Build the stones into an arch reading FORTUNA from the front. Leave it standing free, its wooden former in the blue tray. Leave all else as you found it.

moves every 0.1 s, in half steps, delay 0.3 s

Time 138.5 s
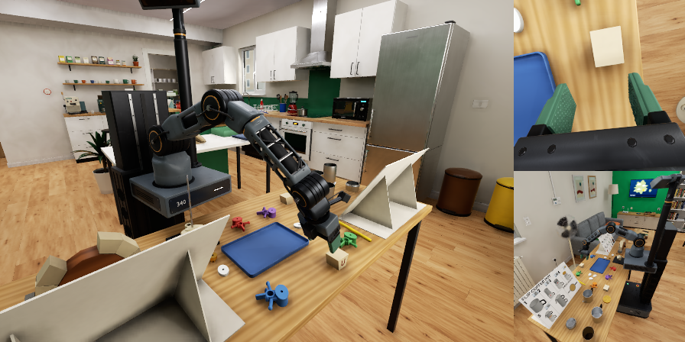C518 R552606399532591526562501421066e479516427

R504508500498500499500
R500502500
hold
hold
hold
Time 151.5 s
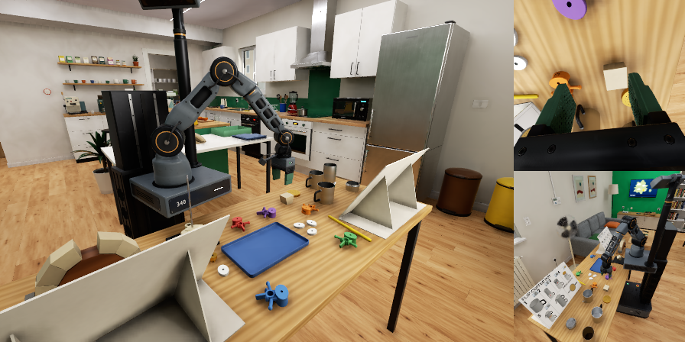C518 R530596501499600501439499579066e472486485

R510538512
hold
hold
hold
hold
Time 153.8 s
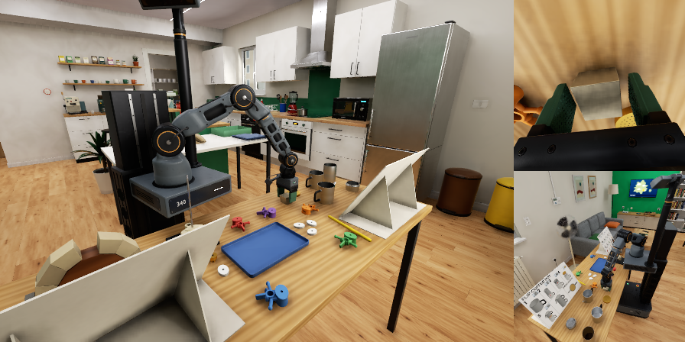C518 R534622510500600501439499579066e484505493

hold
hold
hold
R499484497
R498458495
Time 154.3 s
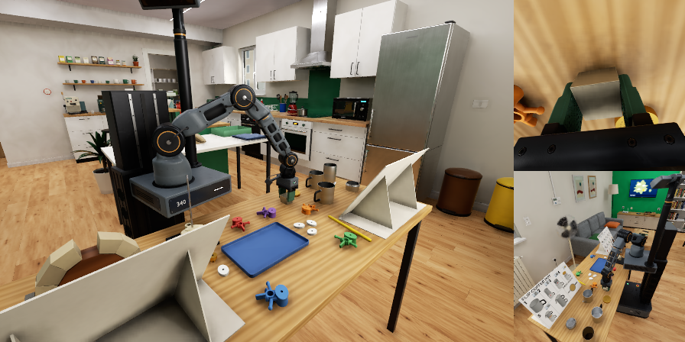C518 R534622510500600501439499579045e484505493

R484442479
R465442454
R451452431
R444464419
R440472414
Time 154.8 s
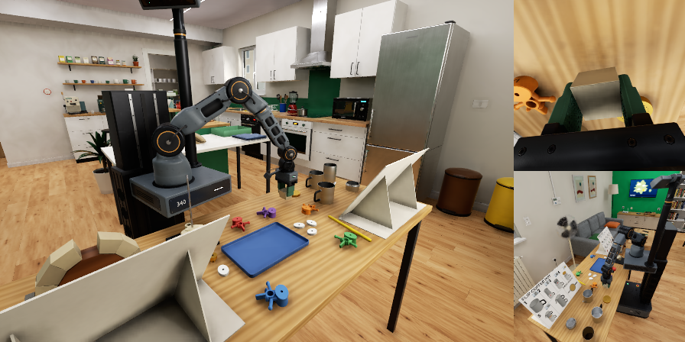C518 R530611505500600501439499579045e479495489

R440474414
R440472414
R437472415
R437472415
R438472413
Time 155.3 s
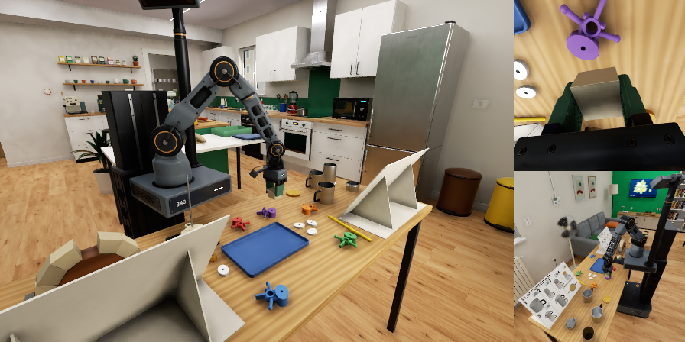C518 R513602480500600501439499579045e469482476

R438474413
R437474415
R434472416497498501500
R435472419
R433474418
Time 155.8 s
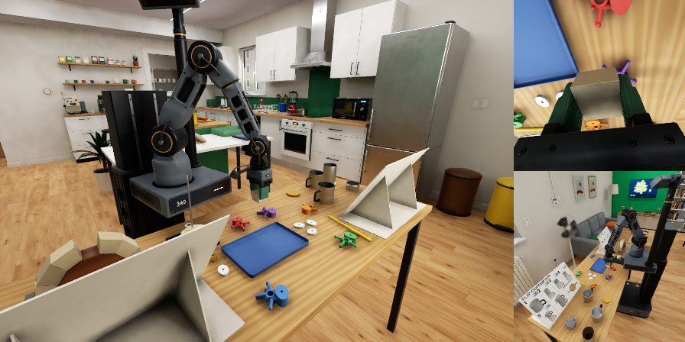C518 R498595459500600501439499579045e455472465

R432474417
R429474418
R427476422
R424478424
R421480425
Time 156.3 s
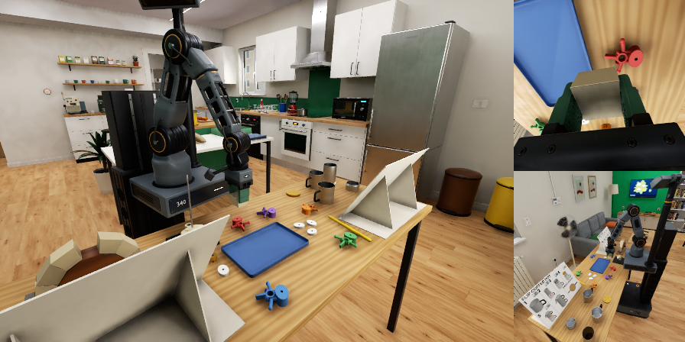C518 R480588436500600501439499579045e439467459

R419484429
R417486432
R414486435499498502500
R409488435
R409490435
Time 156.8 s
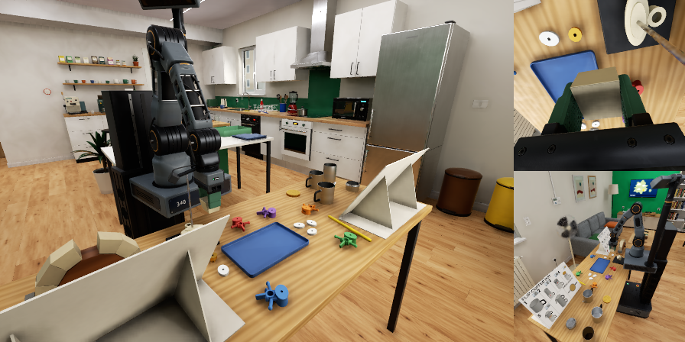C518 R459583417501600501439500579045e428465457

R408490439
R406490442
R404490446
R404490446
R403488448
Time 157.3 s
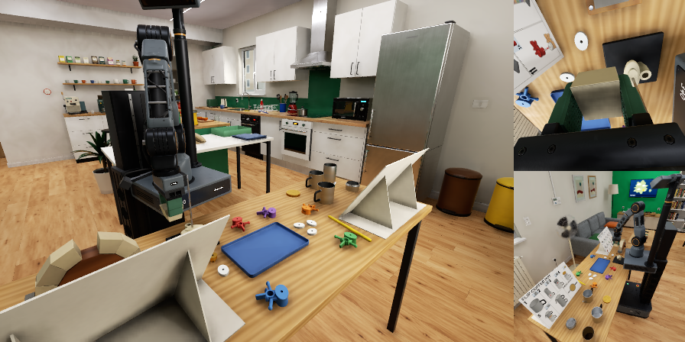C518 R435580400501600501438500578045e422465453

R404488450498498504500
R402488449
R405496453499500502500
R410504456
R432518466
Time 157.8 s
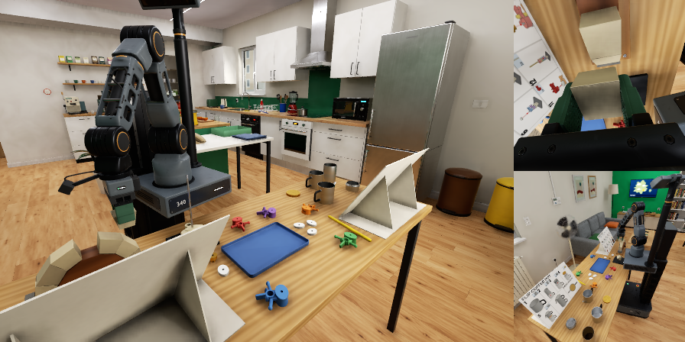C518 R409577386500600500437500578045e415467446

R463534480
R485534490
hold
hold
hold
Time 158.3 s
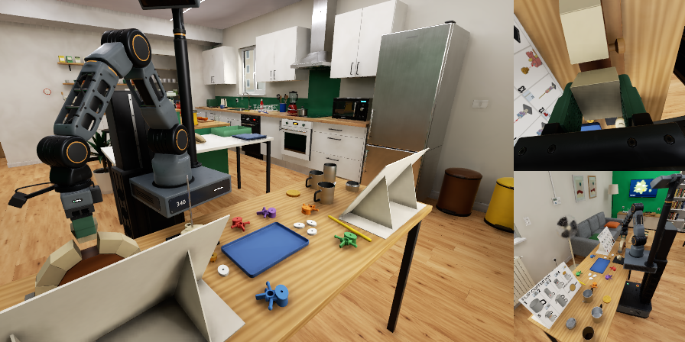C518 R394583379500600500437500578045e409472435

R500500500
R501506498
R504514496
R505518494
R504518496
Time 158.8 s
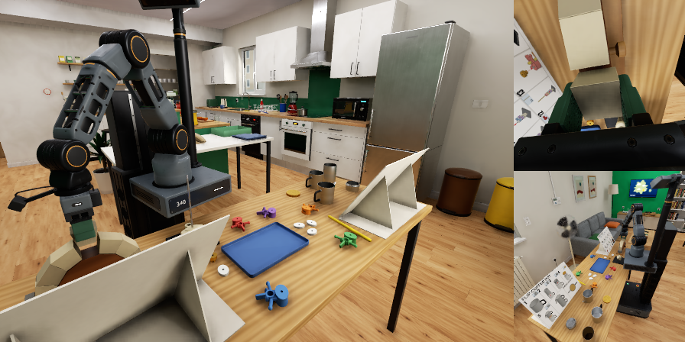C518 R394584379500600500437500578045e409472435

R503516499
R500512500
R500512500
R500514500
R500510500
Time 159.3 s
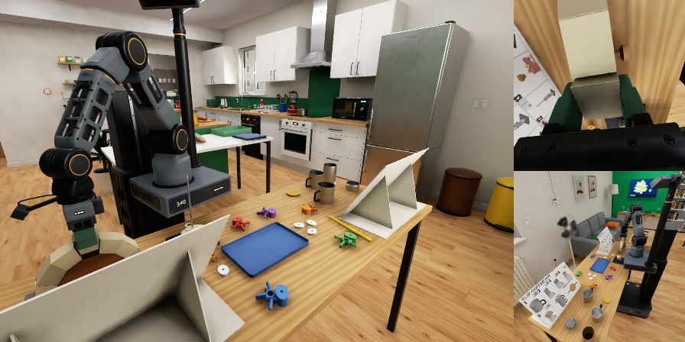C518 R395588378500600500437500578045e408474431

hold
R500502500500500500500
hold
hold
R500500500
hold
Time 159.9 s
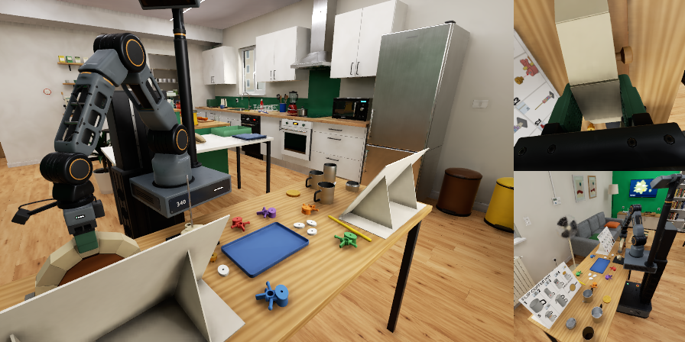C518 R395590378500600501437500578045e408475430

hold
hold
R500500500500500500513
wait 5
R500490500
R503468499
R519454498499504497500
R557458493497514492500
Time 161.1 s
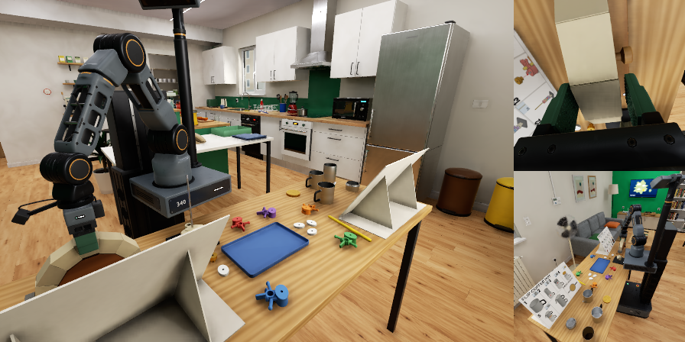C518 R395590378500600501437500578058e408475430

R589470486495520488500
R606478483494522486500
R608480484495524484500
R608480484495524484500
R606482483494524486500
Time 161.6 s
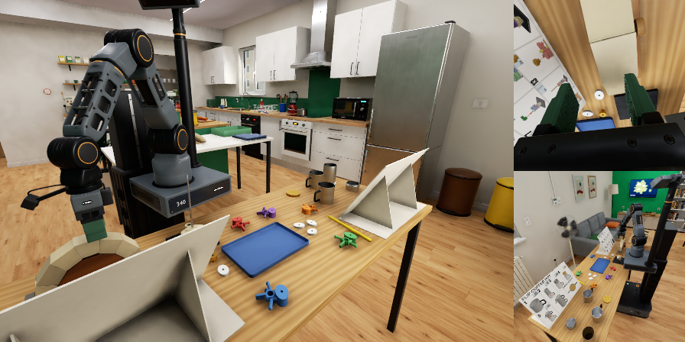C518 R409580376506600497446506584058e415470437

R592484485495520487500
R568488489496514489500
R535494493498508495500
R510498498
hold
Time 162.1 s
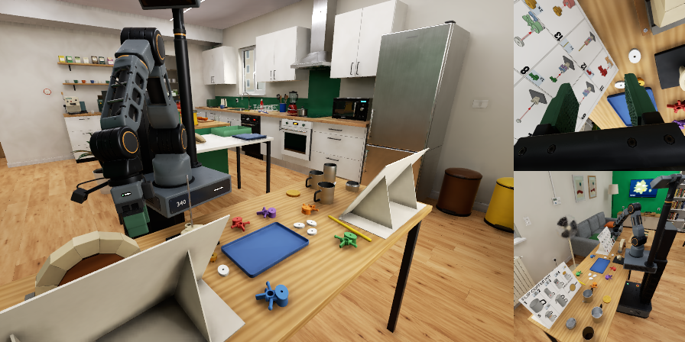C518 R436575372517598490466515593058e422469440

hold
hold
hold
hold
hold
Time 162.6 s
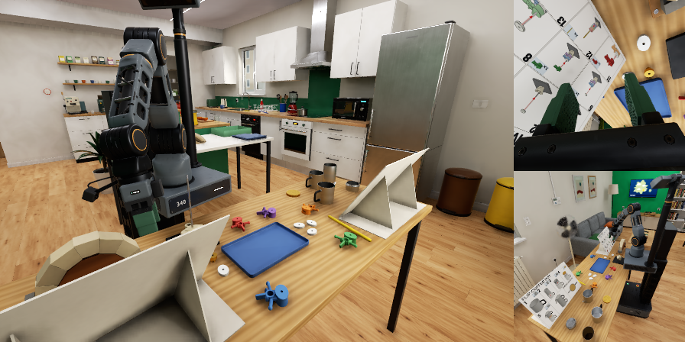C518 R439575372518598490468516593058e422469440

B498500498
B492500491
R499500502 B483500479
R496500503 B473501466
B464502455
B455502445
R497498501 B448503439
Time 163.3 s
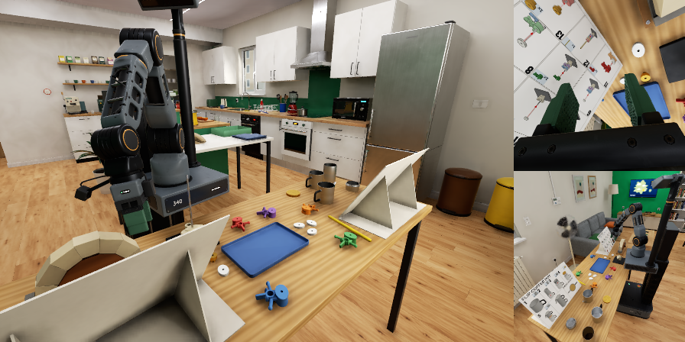C518 R427575375517598489473516595058e414469443

R497498501 B443503432
B438504427
B436504424
B438504425
R503500499500502500500 B439504427
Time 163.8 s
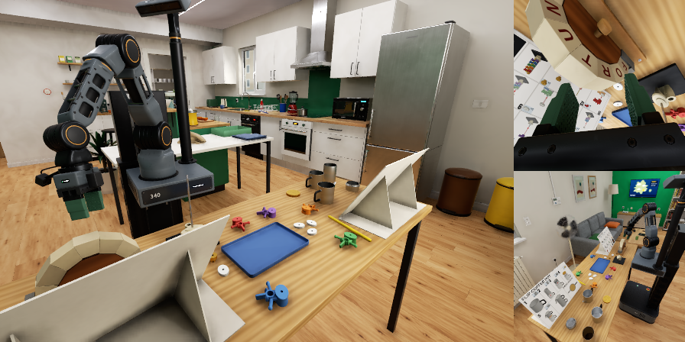C518 R381575395514598485497516599058e386469464

B441504430
B446504437
B452503445
B460502454
B469502465
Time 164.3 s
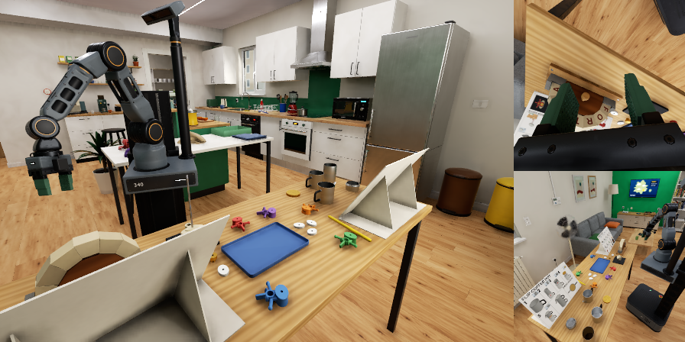C518 R337575430510598481525516596058e360469495

R502502496 B479501475
R502502496500498500500 B490501490
R504502496
hold
hold
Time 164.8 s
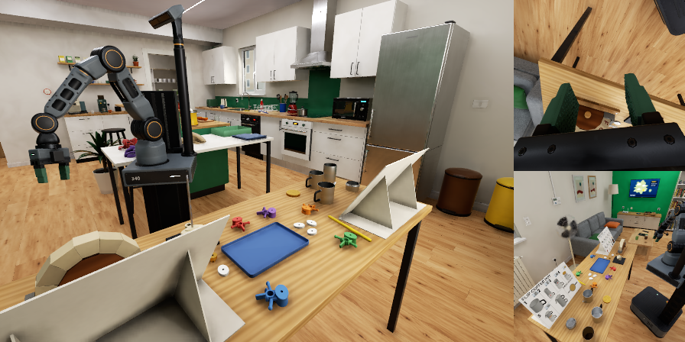C518 R322575449508598480535516592058e352469511

hold
R526512475498506495496 B500500500
R554526449498512490500
R568532435497516487500
R571532433497516487500
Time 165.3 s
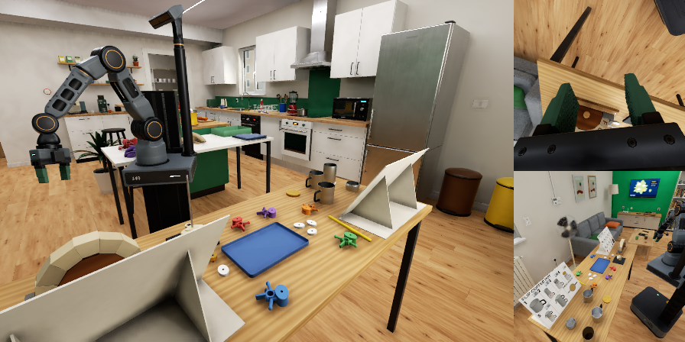C518 R324576447509597479537516591058e352470510

R572532431495516487500
R573532429495516487500
R573532429496518485500
R574532432496518485500
R572532431495516487500
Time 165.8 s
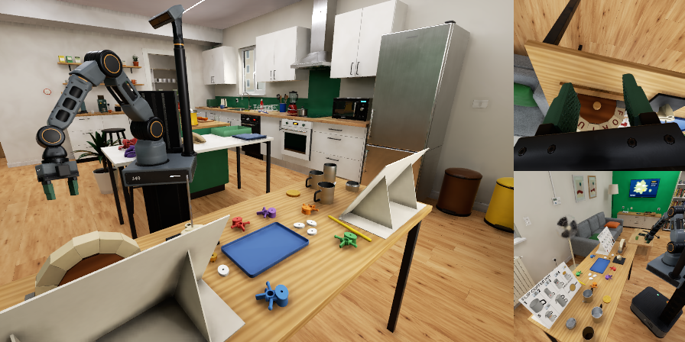C518 R344585429516596476552513585054e355476496

R572532431495516487500
R572532431495516487500
R572532431495518487500
R572532431496518485500
R569532432495516487500
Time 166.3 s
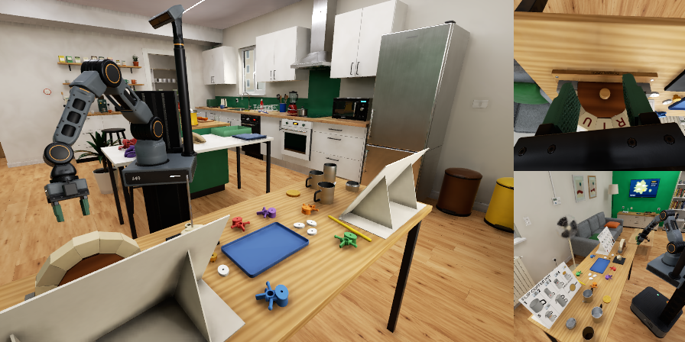C518 R364594410524592470566507575054e361486482

R561536439495514488500
R551538447496512489500
R536538460497508492500
R523536471497504496500
R512522486
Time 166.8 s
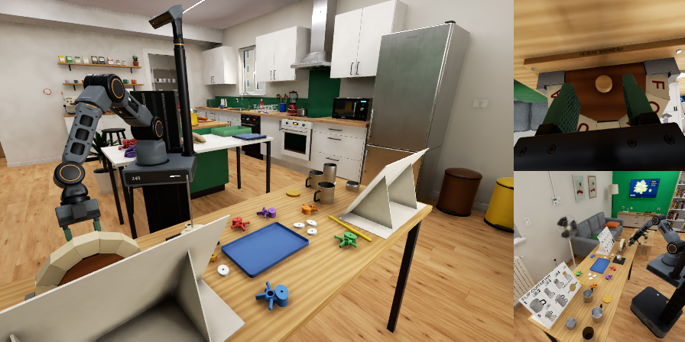C518 R381604394530589464576501565054e368499471

hold
hold
hold
R506514492501502498500
R513526487
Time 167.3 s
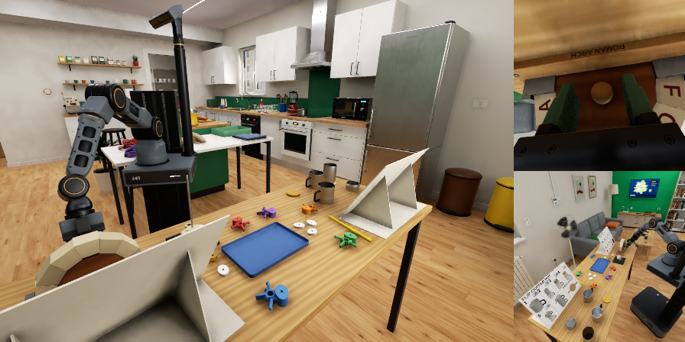C518 R385609390530588463577500563054e369505468

R515532487
R511528487
R508526488
R508524488
R505514494
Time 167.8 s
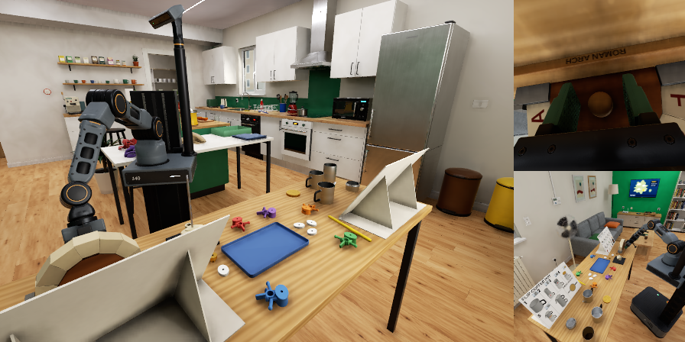C518 R387615387531588463578499563054e371511465

R503504499
hold
R500500500
R500500500500498500462
hold
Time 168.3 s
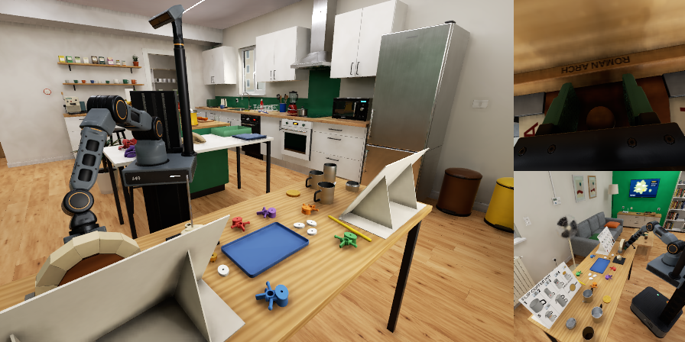C518 R389618386531588463578499563054e371514464

hold
hold
hold
hold
hold
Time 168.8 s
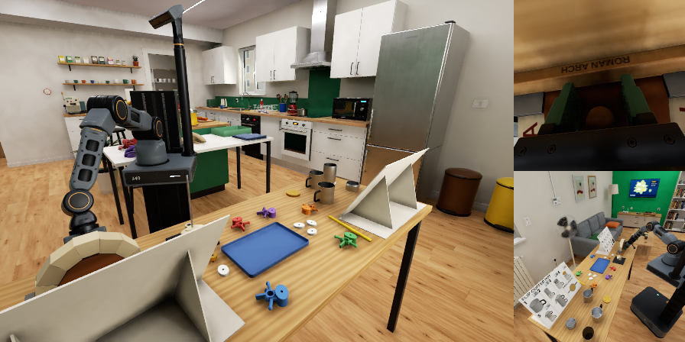C518 R389618386531588463577499563042e371514464

R500500500
R499500502
R493500510
R485500517
R482500522
